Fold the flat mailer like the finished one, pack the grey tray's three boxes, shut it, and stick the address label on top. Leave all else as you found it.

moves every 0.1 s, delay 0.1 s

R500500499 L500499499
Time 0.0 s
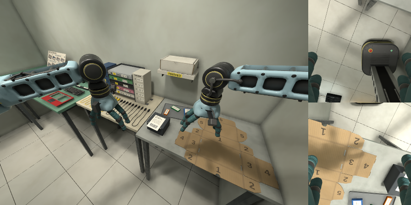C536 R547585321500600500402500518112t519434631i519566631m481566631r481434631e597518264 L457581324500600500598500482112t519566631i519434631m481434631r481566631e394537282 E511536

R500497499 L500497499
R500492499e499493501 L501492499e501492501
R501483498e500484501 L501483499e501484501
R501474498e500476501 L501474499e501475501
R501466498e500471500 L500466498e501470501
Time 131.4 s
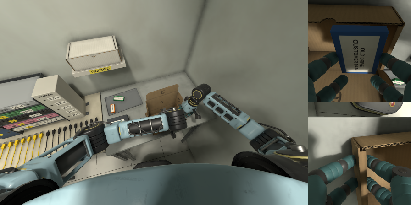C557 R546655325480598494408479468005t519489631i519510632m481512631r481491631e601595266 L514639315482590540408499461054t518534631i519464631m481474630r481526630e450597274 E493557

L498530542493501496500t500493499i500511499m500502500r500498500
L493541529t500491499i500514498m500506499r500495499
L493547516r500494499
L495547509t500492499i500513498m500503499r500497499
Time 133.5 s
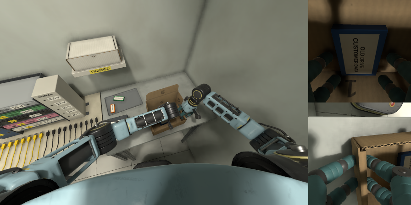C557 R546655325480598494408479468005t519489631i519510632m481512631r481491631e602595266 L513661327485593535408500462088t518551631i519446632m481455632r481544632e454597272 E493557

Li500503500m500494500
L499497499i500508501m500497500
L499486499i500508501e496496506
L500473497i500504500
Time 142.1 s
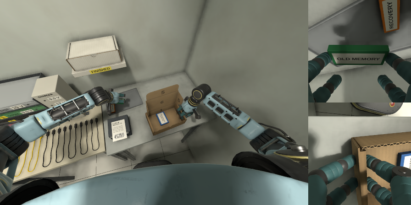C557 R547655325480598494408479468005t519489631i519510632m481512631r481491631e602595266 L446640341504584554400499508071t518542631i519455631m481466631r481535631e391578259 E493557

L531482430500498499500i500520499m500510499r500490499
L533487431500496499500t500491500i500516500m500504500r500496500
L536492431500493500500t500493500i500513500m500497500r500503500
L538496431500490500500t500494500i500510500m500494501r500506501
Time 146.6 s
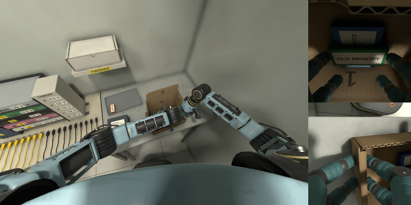C557 R546655325480598494408479468005t519489631i519510632m481512631r481491631e602595266 L513658326482588545407500462084t518549631i519448631m481461631r481540631e454600270 E493557

Lt500505500i500496500
Li500503500
L499492499t500498500
L499479499
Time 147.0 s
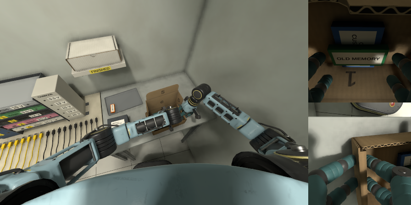C557 R546655325480598494408479468005t519489631i519510632m481512631r481491631e602595266 L513657326482588545407500462088t518552631i519447631m481450631r481550631e454600270 E493557

L501467493495500498500
L505461482486500494500
L505460470479500492500
L499462460477500491500
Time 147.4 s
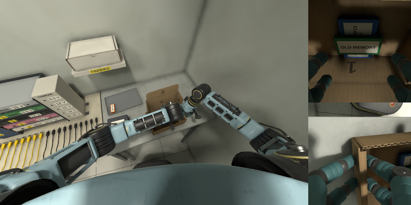C557 R546655325480598494408479468005t519489631i519510632m481512631r481491631e602595266 L514647322486592536407500462086t518551631i519449631m481450631r481550631e452599271 E493557

L484467456482501493500
L465474456492501497500
L449482459500502501500
L438488462504502502500
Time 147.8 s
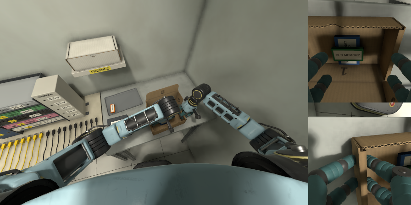C557 R546655325480598494408479468005t519489631i519510632m481512631r481491631e602595266 L505638308491597525407501464086t518551631i519449631m481450631r481550631e443603267 E493557

L433492466504503503500
L429496470502503502500
L427498478501504502500
L426499489500504501500
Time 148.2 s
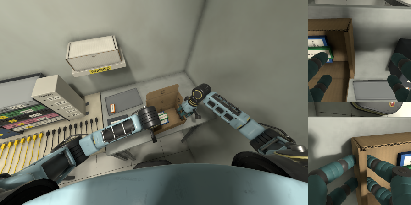C557 R546655325480598494408479468005t519489631i519510632m481512631r481491631e602595266 L487637300491596528406501467086t518551631i519449631m481450631r481550631e423604259 E493557

L427499503500504501500
L430499517500504501500
L433499529
L435498537500503501500
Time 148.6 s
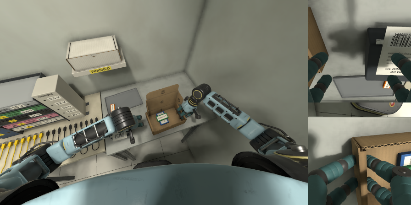C557 R547655325480598494408479468005t519489631i519510632m481512631r481491631e602595266 L466637304492596528404501471086t518551631i519449631m481450631r481550631e404598253 E493557

L436498541
L438499542500502500500
L442504545500502500500
L449512549
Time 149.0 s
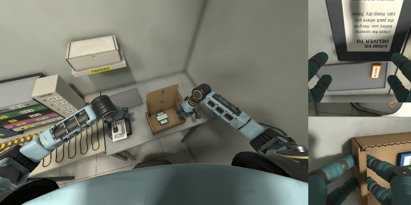C557 R547655325480598494408479468005t519489631i519510632m481512631r481491631e602595266 L447637316492596528404500473086t518551631i519449631m481450631r481550631e395590250 E493557

L457521553
L465528556
L474527548
L484519532
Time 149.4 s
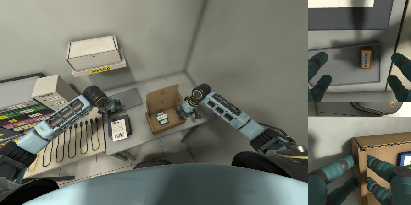C557 R547655325480598494408479468005t519489631i519510632m481512631r481491631e602595266 L435645334493596527403500474086t518551631i519449631m481450631r481550631e396589254 E493557

hold
hold
hold
hold
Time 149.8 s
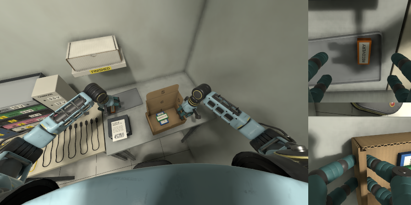C557 R547655325480598494408479468005t519489631i519510632m481512631r481491631e602595266 L433647337493596528403500474086t518551631i519449631m481450631r481550631e397589256 E493557

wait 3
L501500499
hold
L501500499
hold
hold
L496508507t500487500i500513500m500512500r500488500
L491517514
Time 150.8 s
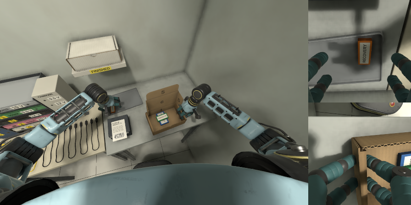C557 R547655325480598494408479468005t519489631i519510632m481512631r481491631e602595266 L434647337492596528403500474086t518551631i519449631m481450631r481550631e398589256 E493557

L488523520t500488500i500513500m500512500r500489500
L488524520t500488500i500512500m500512500r500489500
L490523518t500489500i500512500m500511500r500488500
L492521515t500497500i500504500m500504500r500496500
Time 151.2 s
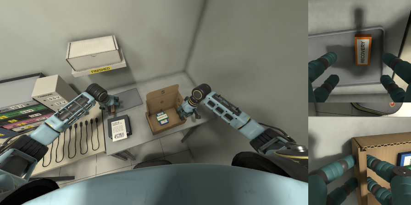C557 R547655325480598494408479468005t519489631i519510632m481512631r481491631e602595266 L430654342493596527403500474054t518534631i519464631m481464631r481537631e401591259 E493557

L495520511t500494499i500510498m500510498r500490498
L497519507t500499500i500501500m500502500r500498500
L499514503t500495499i500506499m500506499r500493499
Lt500501501i500499501m500499501r500500501
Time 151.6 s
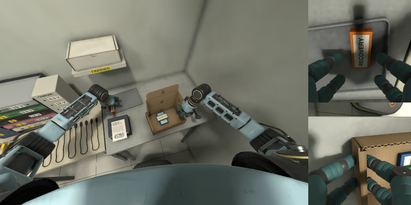C557 R547655325480598494408479468005t519489631i519510632m481512631r481491631e602595266 L429660346493596528403500474041t518529631i519472630m481472631r481529631e404592261 E493557

Lt500497500i500505500m500505500r500495500
Lt500501501i500499501m500499501r500501501
Lr500501500
hold
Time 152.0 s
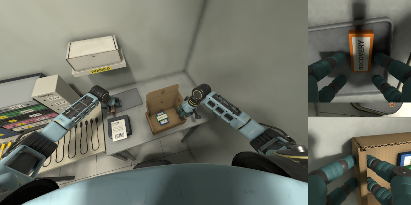C557 R547655325480598494408479468005t519489631i519510632m481512631r481491631e602595266 L429661346492596528403500474038t518528631i519473631m481472631r481528631e404592262 E493557

Lt500494500i500505500m500505500r500494500
Lt500492500i500507500m500508500r500492500
Lt500496499i500506499m500506499r500494499
Lt500493498i500512497m500512497r500489497
Lt500491497i500515495m500514495r500486495
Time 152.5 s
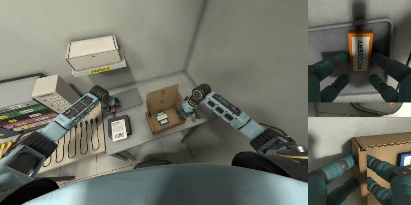C557 R547655325480598494408479468005t519489631i519510632m481512631r481491631e602595266 L429661346492596528403500474028t518522631i519478631m481479631r481521631e405592262 E493557

Li500513496r500488496
L500498499t500492498i500511497m500508498
L500492498t500491498
L501484495t500494499i500507498m500498501r500502501
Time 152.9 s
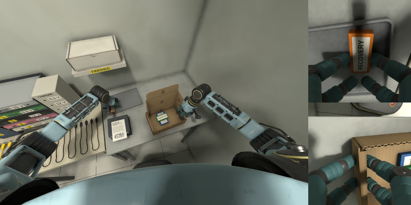C557 R547655325480598494408479468005t519489631i519510632m481512631r481491631e602595266 L429661346492596528403500474023t518520630i519481630m481491627r481509627e404592261 E493557

L504474487t500497500i500504499m500493503r500506503
L507467478i500505499e481490489
L509463471i500506499m500496502
L509463469t500495499i500507498m500500499r500501500
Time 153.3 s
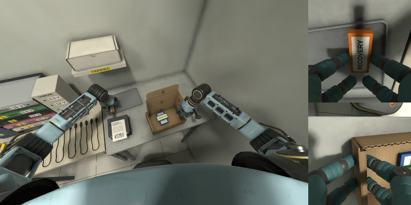C557 R547655325480598494408479468005t519489631i519510632m481512631r481491631e602595266 L430654342492596528403500474024t518521631i519480631m481486629r481514629e400590258 E493557

L507472476i500509498m500503499r500498499
Lt500494498i500510497m500504498r500496498
Lt500493497i500512496m500504498r500495498
L501497497500500500500t500494498i500510497m500502499r500498499
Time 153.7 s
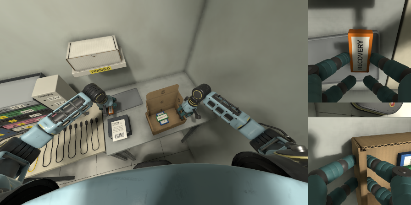C557 R547655325480598494408479468005t519489631i519510632m481512631r481491631e602595266 L432646336492596528403500474023t518520631i519481631m481489628r481512628e396588256 E493557

Lt500497499i500506498m500497501r500503501
Li500505499m500495502r500505502
hold
L501498496
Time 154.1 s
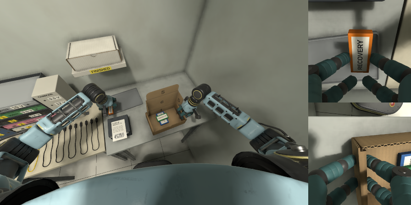C557 R547655325480598494408479468005t519489631i519510632m481512631r481491631e602595266 L432645336492596528403500474024t518520630i519480631m481487629r481513629e396588255 E493557

L508489481
L517479463
L527474449500499500500
L535474442i500507498m500501500r500499500
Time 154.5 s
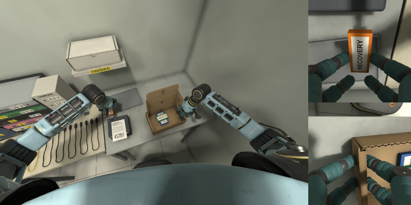C557 R547655325480598494408479468005t519489631i519510632m481512631r481491631e602595266 L435642330492596529404500474024t518520630i519480631m481485629r481515629e393587252 E493557

L543482442499498500500t500495499i500509497m500503499r500497499
L550490444499498500500i500510497m500504499r500496499
L555495447t500494498i500511496m500505498r500495498
L559498449500498500500t500493498i500512496m500505498r500495498
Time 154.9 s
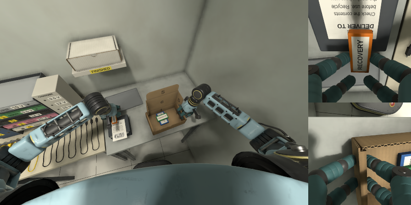C557 R547655325480598494408479468005t519489631i519510632m481512631r481491631e602595266 L448637313492596528404500472024t518520631i519481631m481488629r481512629e394590249 E493557

L561499451500497500500t500492497
L563500456t500492498i500512496
L567499468500496499500t500493498i500511496m500500501r500500501
L570499483500496499500t500496500i500507498m500495502r500504502
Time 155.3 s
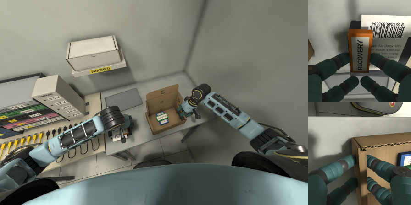C557 R547655325480598494408479468005t519489631i519510632m481512631r481491631e602595266 L466637299490595528405500470023t518520630i519481631m481492627r481509627e405599252 E493557

L573498499500496499500t500498499i500505498m500493502r500507502
L574498511500496500500
L573499520500497500500t500496499m500497501r500503501
L571500526500497500500i500507498m500501500r500499500
